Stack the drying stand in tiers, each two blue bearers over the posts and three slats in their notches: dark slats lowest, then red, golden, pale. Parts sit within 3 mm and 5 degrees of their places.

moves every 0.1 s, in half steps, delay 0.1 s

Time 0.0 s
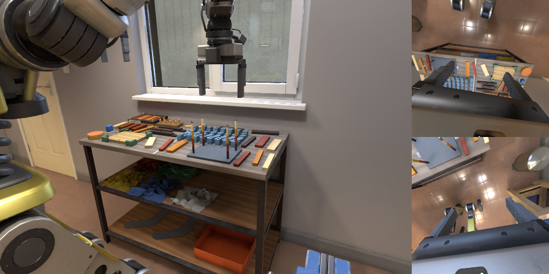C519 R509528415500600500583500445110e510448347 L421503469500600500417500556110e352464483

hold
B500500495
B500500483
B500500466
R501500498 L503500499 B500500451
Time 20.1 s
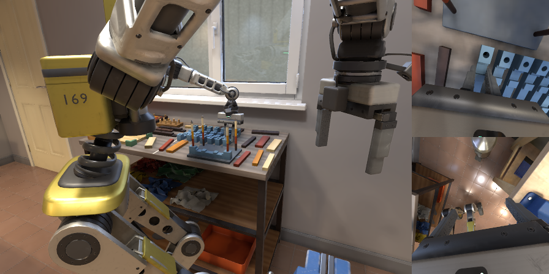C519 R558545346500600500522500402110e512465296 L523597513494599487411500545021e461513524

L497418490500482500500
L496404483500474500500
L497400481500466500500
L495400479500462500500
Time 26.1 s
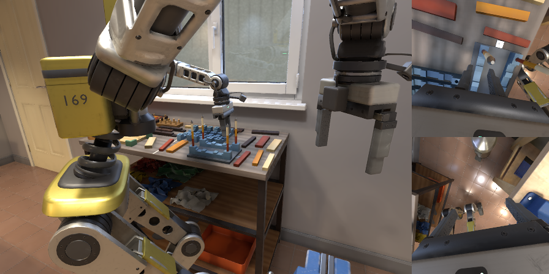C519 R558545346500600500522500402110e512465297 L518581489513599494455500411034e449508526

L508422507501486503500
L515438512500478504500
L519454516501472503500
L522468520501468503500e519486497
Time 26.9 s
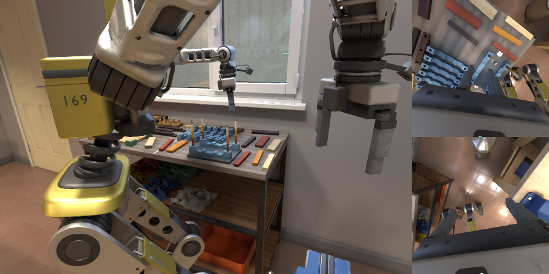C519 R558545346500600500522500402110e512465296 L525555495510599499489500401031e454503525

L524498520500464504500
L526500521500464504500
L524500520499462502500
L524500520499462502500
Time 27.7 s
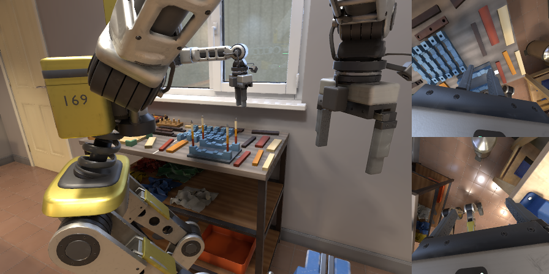C519 R558545346500600500522500402110e512465296 L536554504505600502543499410031e464502523

L522538520499464504500
L524558520499464502500
L524578520499464502500
L522592520497464501500
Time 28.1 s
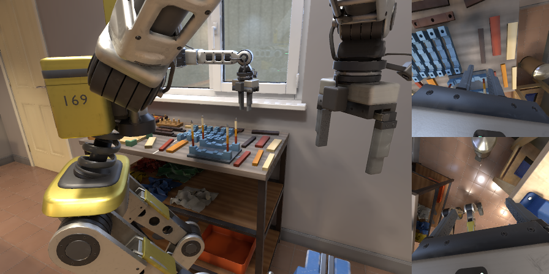C519 R558545346500600500522500402110e512465296 L541562508502600502566500425031e469503522

L521594517497468501500
L518588514499474502500
L513570510500480500500
L507550505500488500500
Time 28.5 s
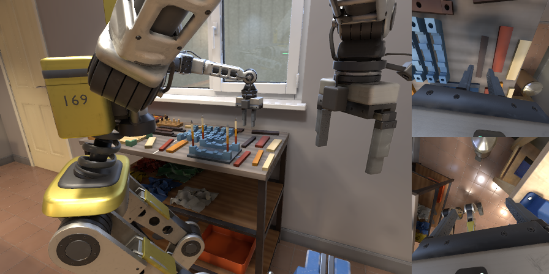C519 R558545346500600500522500402110e512465296 L545581512500600500582500443031e476510519

L503530503500494500500
L502514501
hold
L500500500
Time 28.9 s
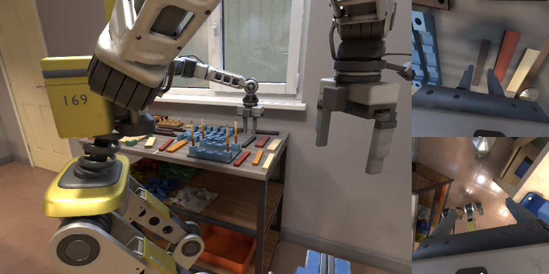C519 R558545346500600500522500402110e512465296 L546589513500600500585500448031e478513518

hold
hold
L500512500
L502524501
L501536503
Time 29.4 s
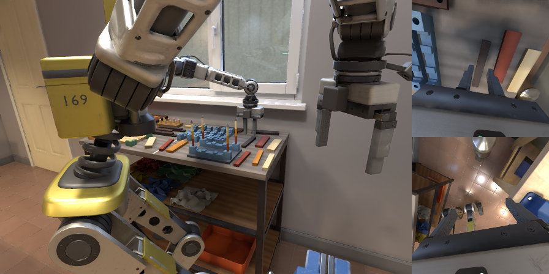C519 R558545346500600500522500402110e512465296 L546591513500600500585500448031e478513518

L501540503
L500532500
L500520500
L500508500
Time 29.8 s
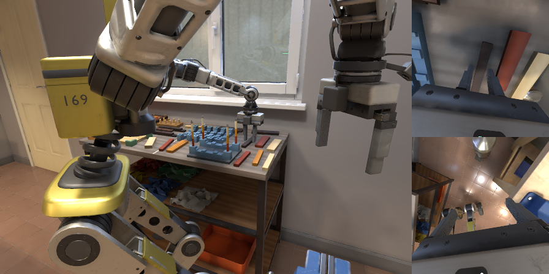C519 R558545346500600500522500402110e512465296 L547598513500600500585500448031e480516517

hold
L500500500
L500500500500500500469
hold
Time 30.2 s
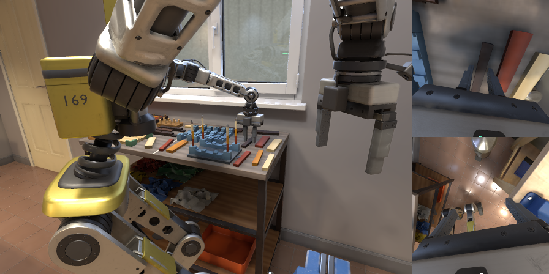C519 R558545346500600500522500402110e512465296 L547599513500600500585500448028e480517517

hold
L500500500
L500498500
L500488500
L500474500
L500452500e488474508
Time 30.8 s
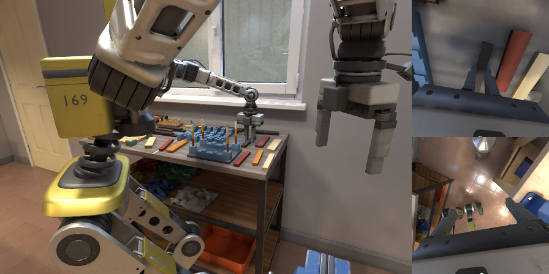C519 R558545346500600500522500402110e512465296 L547598513500600500585500448018e480516517

L500430500e487466510
L500410500e483462510
L498400499e481462510
L494398493e483466510
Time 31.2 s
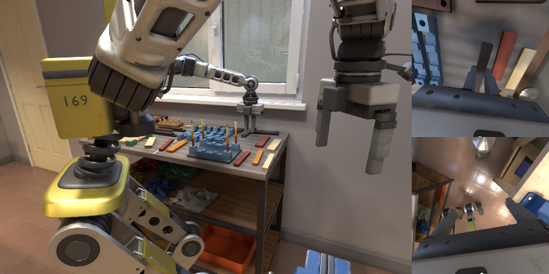C519 R558545346500600500522500402110e512466296 L546584513500600500585500448018e477510519

L488404487e484468507
L476414473500498500500e475470509
L462422459
L450434446498496499500
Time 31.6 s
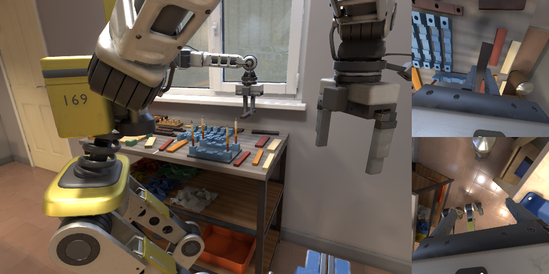C519 R558545346500600500522500402110e512465297 L544563510500600500586500448018e472503521

L443446437497496501500
L438466433499496502500
L437486432499496502500
L437510432499494502500
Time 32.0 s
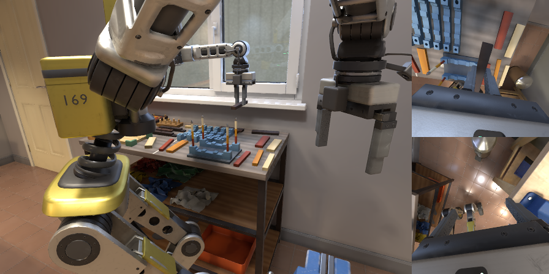C519 R558545346500600500522500402110e512465297 L532551497501600500587500451018e464500523

L438530433
L447548443497496501500
L461560457
L476572473500498500500
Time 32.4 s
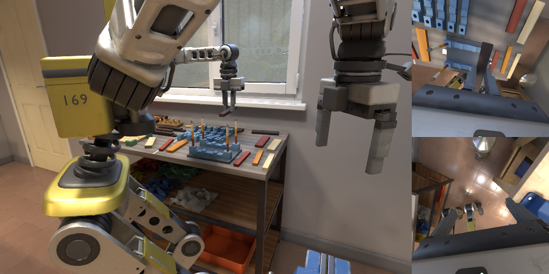C519 R558545346500600500522500402110e512465297 L519557483500600500589500454018e460502524

L488578487e503512499
L496582494
L501580498
L500572500
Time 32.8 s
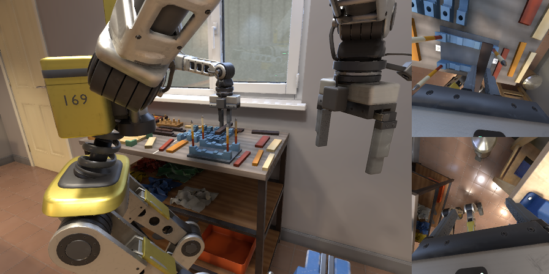C519 R558545346500600500522500402110e512465297 L516573479500600500589500454018e461506524

L499558502
L500538500
L500524500
L500512500
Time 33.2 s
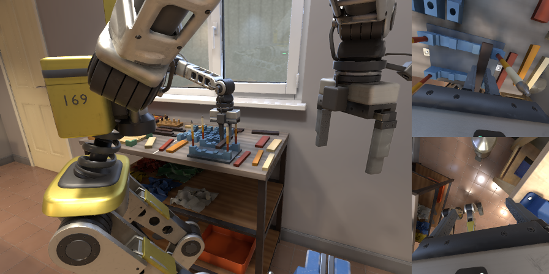C519 R558545346500600500522500402110e512465297 L516586479500600500589500454018e463510524

hold
hold
L502500501
hold
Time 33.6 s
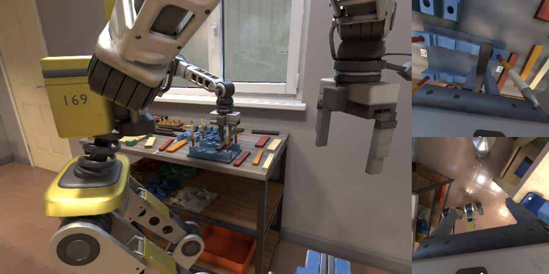C519 R558545346500600500522500402110e512465297 L516587479500600500589500454018e463510524

L500500500
hold
L499504502
L499510502
L499516502
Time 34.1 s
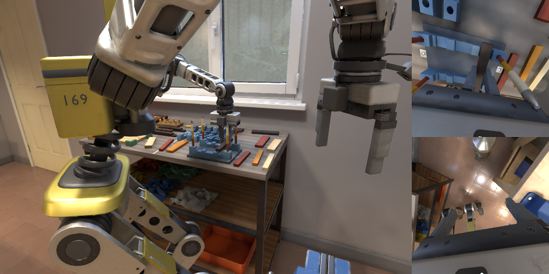C519 R558545346500600500522500402110e512465296 L516588479500600500589500454018e463510524

L502518501500498500500
L502514501
L500510500
hold
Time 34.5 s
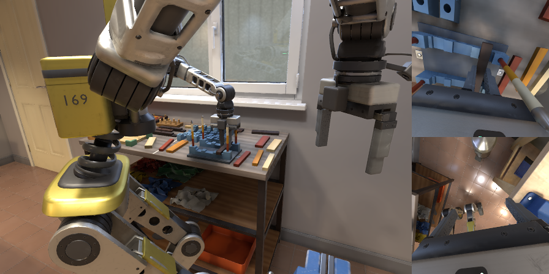C519 R558545346500600500522500402110e512465297 L516591480500600500589500455018e464512523

L500502500
hold
hold
L500500500500500500510
L500500500500500500509
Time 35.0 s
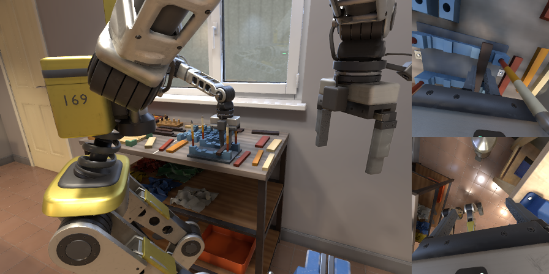C519 R558545346500600500522500402110e512465297 L516592480500600500589500455018e464512523

L500498500
L500490500
L500476500
L500454500
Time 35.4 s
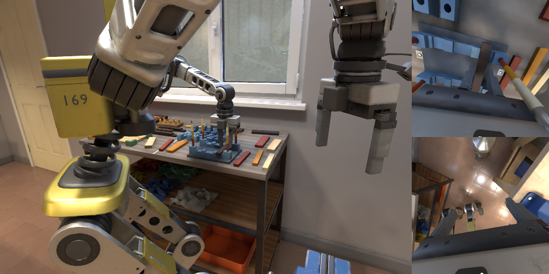C519 R558545346500600500522500402110e512465297 L516590480500600500589500455027e464512523

L500432500
L500412500
Re500500500 L500398500500500500523e486466503
L503396503
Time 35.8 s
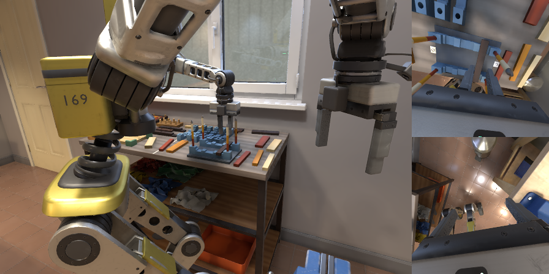C519 R558545346500600500522500402110e512465296 L516574480500600500589500455029e461508524

L508402507503500499500
L522422521510498497500
L537442536516498493500
L554470554523496490500
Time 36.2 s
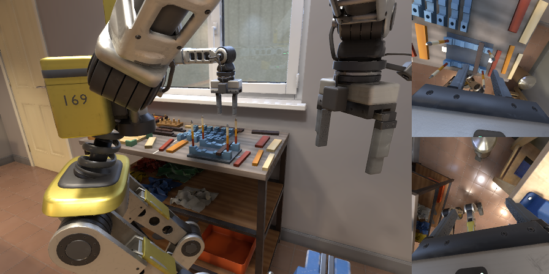C519 R558545346500600500522500402110e512465297 L519555483503600505590500456050e460502524

L566492567529496486500
L572514574532494485500
L572530574534494485500e537500489
L572546574534496485500e539504488
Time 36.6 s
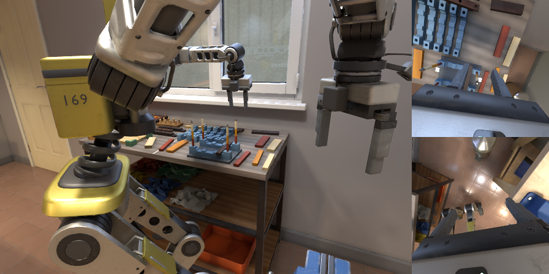C519 R558545346500600500522500402110e512465297 L533555497511596526591500459050e465500523

L570554573532496485500
L569562570532496485500
L567564569532496485500
L567562569533496487500
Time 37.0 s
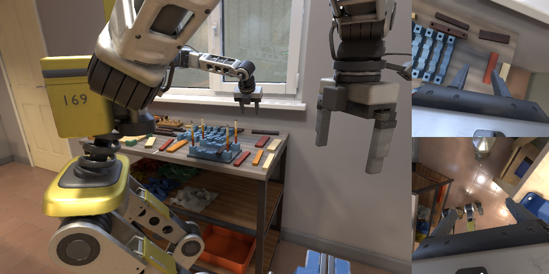C519 R558545346500600500522500402110e512465296 L548566513519586548593500463050e474503520

L567562569533494487500
L566560567531496486500
L561558565529496488500
L552552559523498490500e547534463
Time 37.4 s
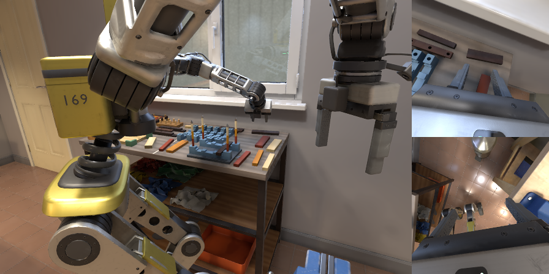C519 R558545346500600500522500402110e512465297 L562578528524571567594500467050e485510514

L543546555517500494500
L530538550510500495500
L520534542
L515526534
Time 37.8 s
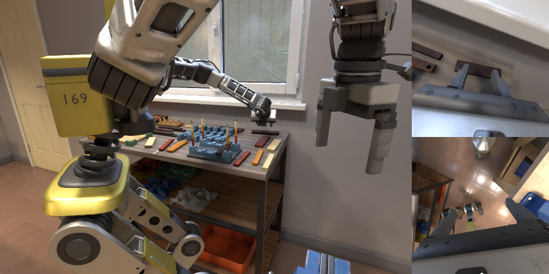C519 R558545346500600500522500402110e512465297 L570587538525562574595500468050e494517507

L509518525
L505510515
L502506505
hold
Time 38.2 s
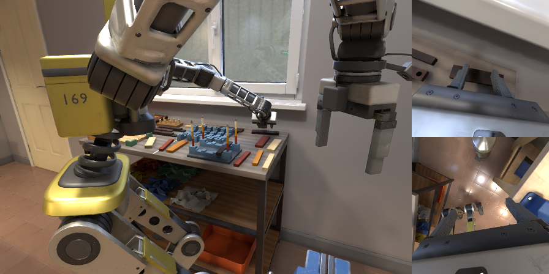C519 R558545346500600500522500402110e512465297 L572591544525562574595500468050e495521505

hold
hold
L503504508
L506508517
L508514523
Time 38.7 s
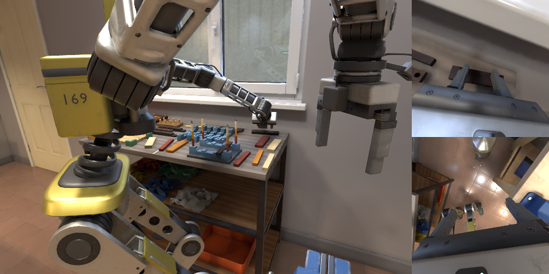C519 R558545346500600500522500402110e512465297 L572591545526562574595500468050e496521504

L509516525
L509516521
L504514517
L499512504502498501500
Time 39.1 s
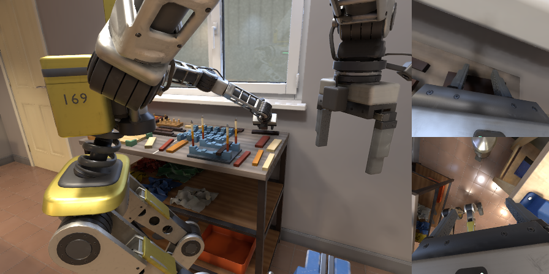C519 R558545346500600500522500402110e512465297 L574595550525562574595500468050e498525501

L493510495500494500500
L489504485500490500500
L482502476500486500500
L479502470500484500500
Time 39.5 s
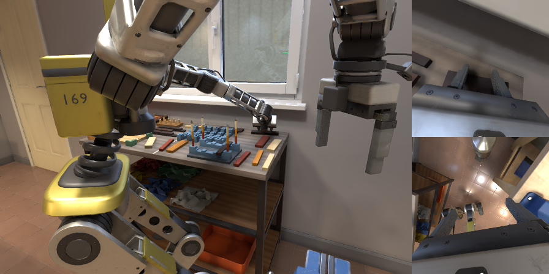C519 R558545346500600500522500402110e512465297 L572596548521562576596500473050e499526500

L479502472500484500500
L484498474500488500500
L488494476500490500500
L492484476
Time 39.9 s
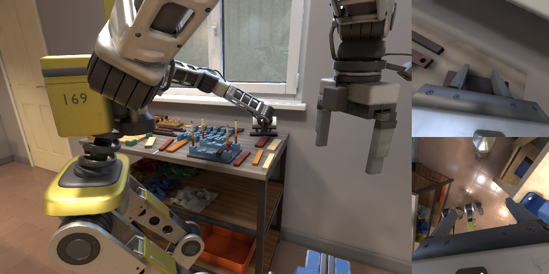C519 R558545346500600500522500402110e512465297 L568596543514561578598500483050e499526500

L495474470
L494468465
L492470465
L495480474
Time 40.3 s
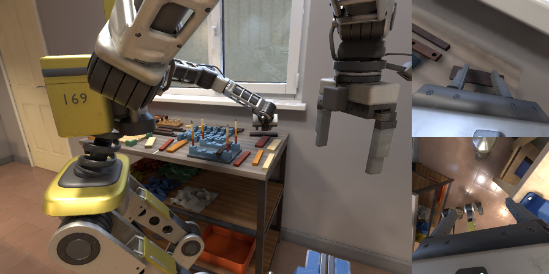C519 R558545346500600500522500402110e512465297 L567590536512561578599500484050e498522502

L497488486
hold
hold
hold
L501494498498502499489
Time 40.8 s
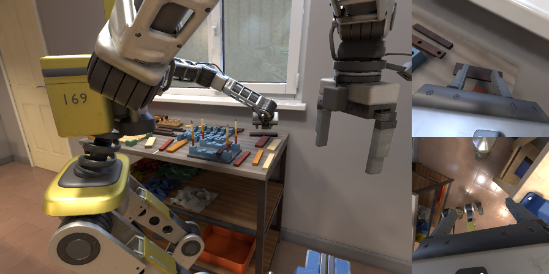C519 R558545346500600500522500402110e512465297 L566588533512561578599500485050e498520503

L503486499497504501500
L502476501497510501500
L501470503496518500500
L500468504493526502500
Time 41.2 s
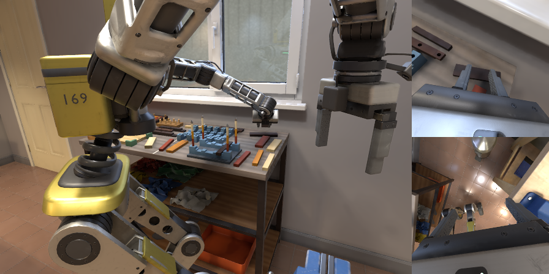C519 R558545346500600500522500402110e512465297 L567585533515562577598500481039e496518505

L502470505492530503500e462468537
L502474505492534503500e458468535
L501476503492536503500
L499480502492536503500
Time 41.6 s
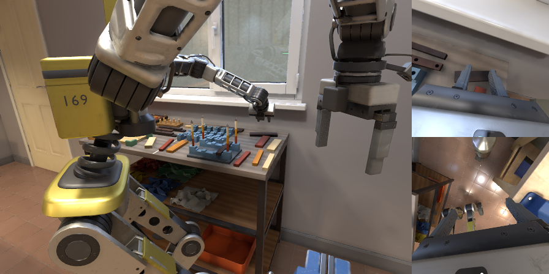C519 R558545346500600500522500402110e512465296 L567579534530567568592500460039e488511513

L499488502492536503500
L501494503493536506500
L499500502493534506500
L499502502493534506500
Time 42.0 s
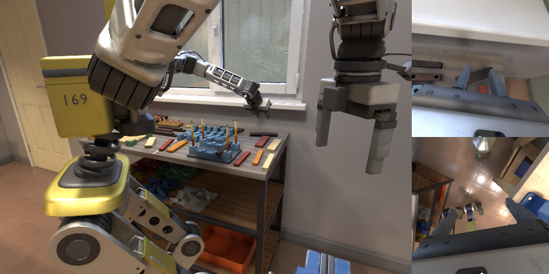C519 R558545346500600500522500402110e512465296 L567576534544571554577500437039e478508518

L499502502493536506500
L497502501495536507500
L497502501494536509500
L497502503494536509500
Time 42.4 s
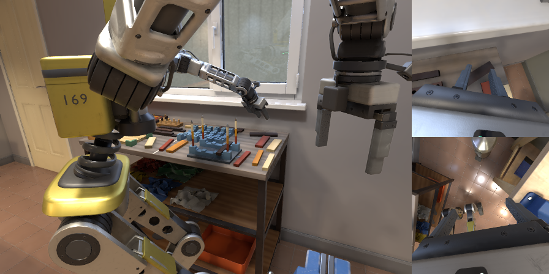C519 R558545346500600500522500402110e512465296 L567576535553576538558500419039e471507521

L497502503495536507500
L495504502497536507500
L496506500499536508500e497494503
L496510500498536510500
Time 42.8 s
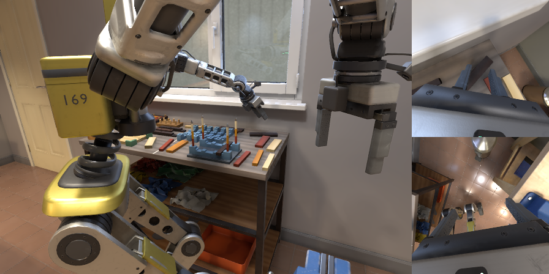C519 R558545346500600500522500402110e512465297 L566577535557580521535499406039e468506522

L496514500498536510500
L493522502499536508500
L493524502499536508500
L494528500499534508500
